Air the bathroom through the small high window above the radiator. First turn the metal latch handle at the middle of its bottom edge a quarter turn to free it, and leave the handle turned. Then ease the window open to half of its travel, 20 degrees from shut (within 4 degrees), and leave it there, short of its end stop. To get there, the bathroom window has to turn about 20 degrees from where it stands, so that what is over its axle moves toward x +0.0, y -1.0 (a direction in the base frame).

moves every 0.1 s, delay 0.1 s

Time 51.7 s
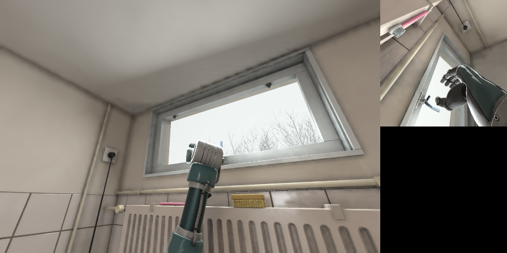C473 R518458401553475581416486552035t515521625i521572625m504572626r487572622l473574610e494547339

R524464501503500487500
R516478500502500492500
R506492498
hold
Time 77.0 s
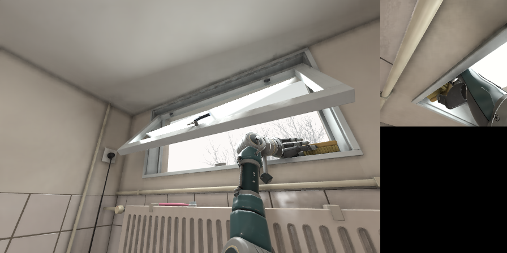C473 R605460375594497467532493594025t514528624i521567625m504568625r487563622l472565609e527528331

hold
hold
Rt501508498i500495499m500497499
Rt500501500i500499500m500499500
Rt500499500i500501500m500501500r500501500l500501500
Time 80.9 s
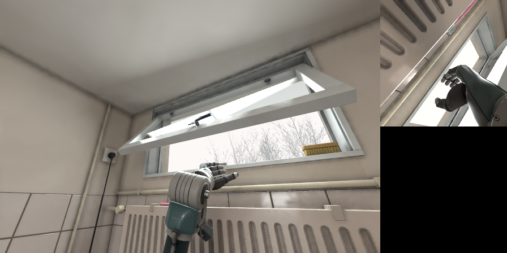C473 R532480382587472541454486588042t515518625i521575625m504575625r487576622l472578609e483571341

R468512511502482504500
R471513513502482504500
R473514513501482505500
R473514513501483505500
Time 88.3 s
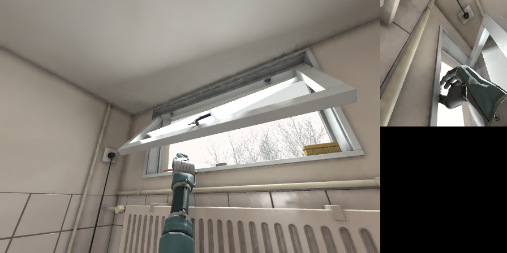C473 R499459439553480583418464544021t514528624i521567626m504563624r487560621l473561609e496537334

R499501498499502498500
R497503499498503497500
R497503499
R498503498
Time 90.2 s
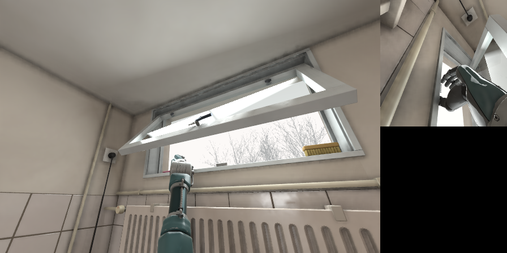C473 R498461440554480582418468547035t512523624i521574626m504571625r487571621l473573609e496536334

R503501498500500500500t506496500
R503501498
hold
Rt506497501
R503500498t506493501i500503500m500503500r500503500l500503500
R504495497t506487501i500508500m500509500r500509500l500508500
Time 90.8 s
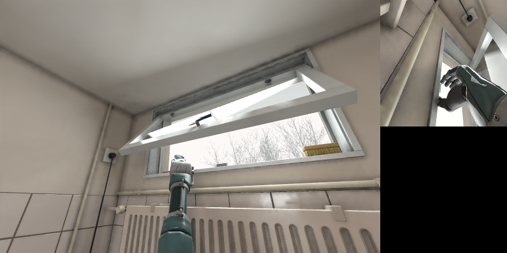C473 R498461440554480582418468547036t514521624i521572626m504572625r487572621l473574609e496536334

R507491495500500499500t506479500i500513500m500514500r500514500l500514500
R515491490499501495500t504473498i500516500m500517500r500517500l500516498
R520494486499501490500t502476497i500514500m500514500r500513500l500512497
R521496483498501487500t500483497r500508500
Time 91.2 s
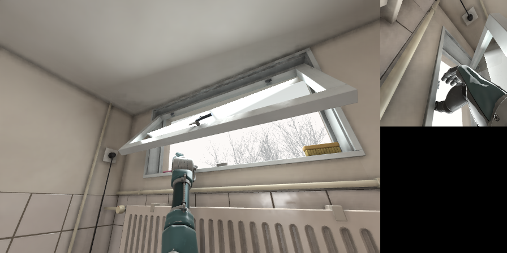C473 R500458438554479581417471548067t520503625i521585626m504585626r487586621l472589609e499533332

R521498482497501486500t496502500
R520499483498501488500t495510502
R518502486499501490500t496511502
R514506491499501494500
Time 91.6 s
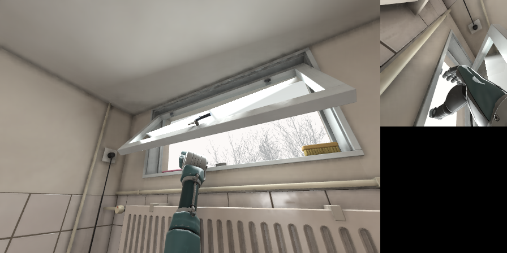C473 R509457432551472581414489550084t517494623i521593626m504593626r487594621l473591608e497537334

R508509495
R503508497e496507503
R500506498
hold
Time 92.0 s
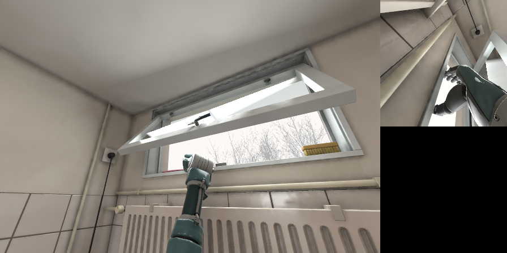C473 R512460431550470581414494550079t515500624i521593626m504593626r487594621l473591608e495541336

R500500497
Ri500500499
hold
hold
hold
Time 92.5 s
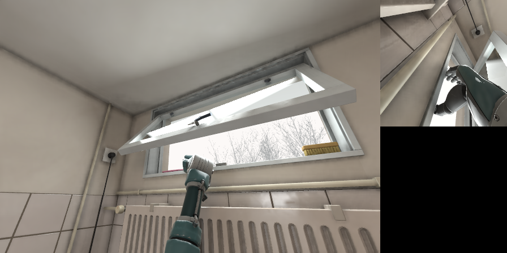C473 R512461431550470581414494551078t515500624i521593625m504593626r487594621l473591608e495542336

hold
R499499498
hold
Ri501501500
hold
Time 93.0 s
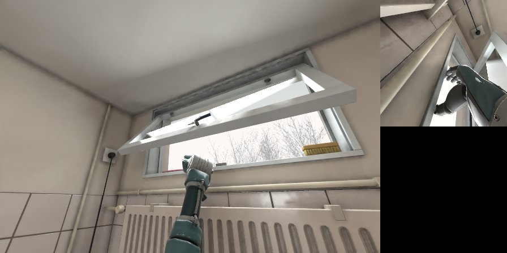C473 R512461431550470581414494551079t515500624i521593625m504593626r487594621l473591608e495541336

hold
R497500499t500495500i500507500m500505500r500505500l499507497
R493500502t500490499i500513499m500511500r500509500l499512495
R491500503t500490499i500514498m500511500
R491500503i500509497r500507500
R491500503i500503498r500504500l499504498
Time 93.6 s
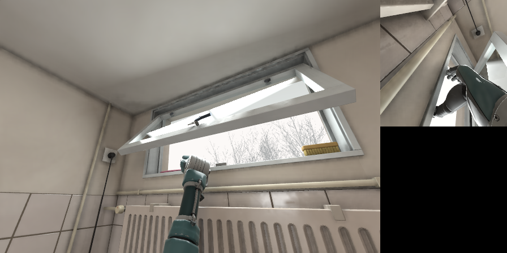C473 R509461433550470581414494551096t515491624i521606624m504603626r487601622l472599605e495541336

R492500503t501499500i500500499
R492499503i501501499l500502499
R492499504
R491500504
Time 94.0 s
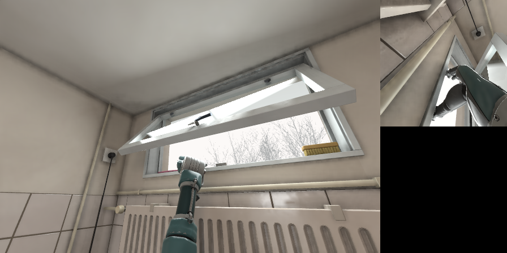C473 R505461435550470581414494551096t515488623i521603625m504605626r487605622l472603603e496539335

R491500503t501501500
R491500503i500505498
R492500503i500506498
R492500503
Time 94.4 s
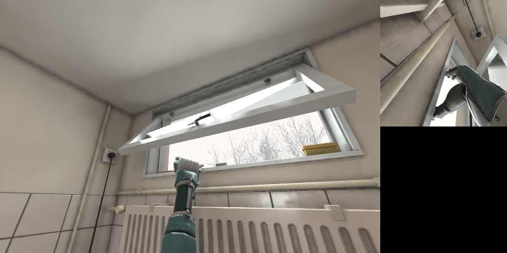C473 R501461438550470581414494551096t515489623i521603625m504605626r487605622l472603603e497536334

R492500502
hold
R499500498
Rt502501500i501500500
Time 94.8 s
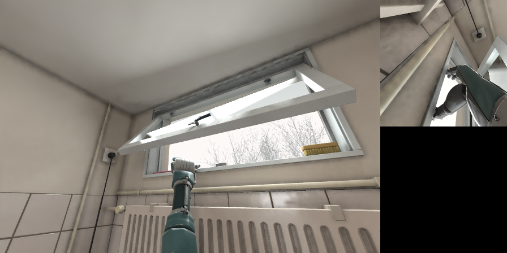C473 R498461440550470581414494551096t515488623i521608623m504605626r487605622l472603603e498535333

R501500497i501499500
Rt501508502i501496501m500498499r500497500l500498501
R500497495t500513502i500491502m500492500r500491500l500494503
R499494491t500517502i500487502m500488500r500488500l500492504
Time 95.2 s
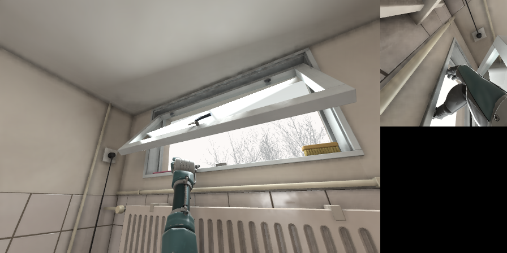C473 R498461440550470581414494551096t515492624i521605624m504604625r487604622l472602603e498535333

R496494485t500513500i500485501m500488500r500488500
R494497478t500510500i500488500m500488500r500488500l500494503
R497505472t499510500i500490500m500488500r500488500l500492503
R502514469t500513500i500488500m500488500r500488500l500491502
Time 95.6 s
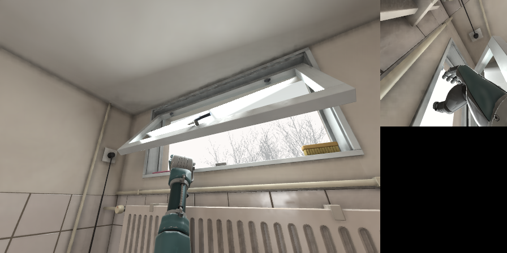C473 R496460432550470581414494550062t515510625i521587625m504587625r487586622l472592608e491540334

R505521466500500501500i500488500m500488500r500488500l500489501e473539508
R507524463500500502500t500503500i500489500m500493500r500495500l500488500
R499524460500500505500t500502500i500495500m500495500r500495500l500490500
R489523459499499508500i500499500m500499500r500497500l500495500
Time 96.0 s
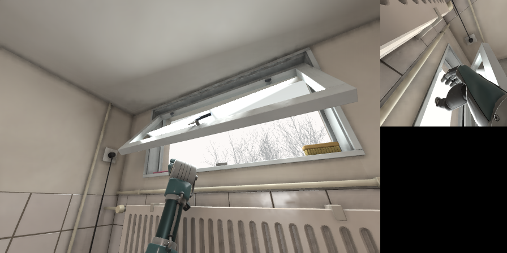C473 R498469419549470582414493550041t515519625i521574626m504576625r487576622l472579609e482553336

R481521458499498510500t500507498i500497499m500498499l500498500
R479520458499498511500t500500499i500499500m500499500e471523486
R480511459498499508500t500503499i500497500m500498500e472513482
R481500459497500505500t500498501i500501501
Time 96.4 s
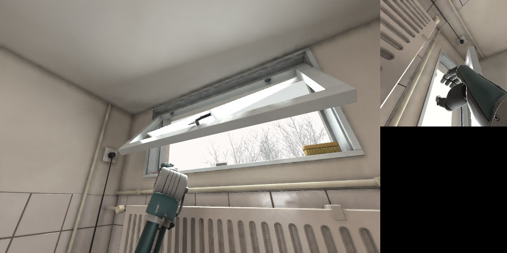C473 R489479401550479584414481547036t515522624i521572625m504574625r487573622l472576609e467566330

R481490458496501502500
R481484457495501500500i500501500e494483489
R483478460495501500500t500499500e501478493
R487475466495501500500e507474496
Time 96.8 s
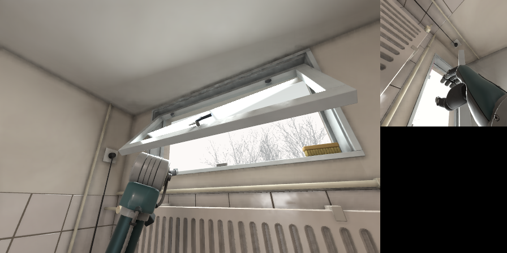C473 R481474386551484585414483548037t515521625i521573626m504573625r487573622l472576609e463562325

R494466477e511466495
R502457489
R507452494500500500500
R508451495
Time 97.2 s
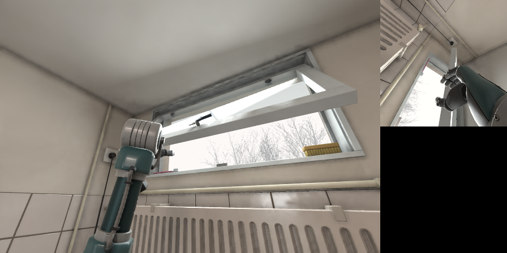C473 R480459379552487585415485550037t515521624i521573626m504573625r487573622l472576609e467547322

R507451498
R507453501
R505469501
R502488499
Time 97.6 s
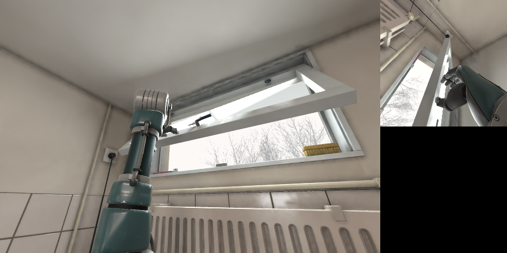C473 R483439379552488585415485550037t515521624i521573626m504573625r487573622l472576609e478527314

hold
R498500500
hold
hold
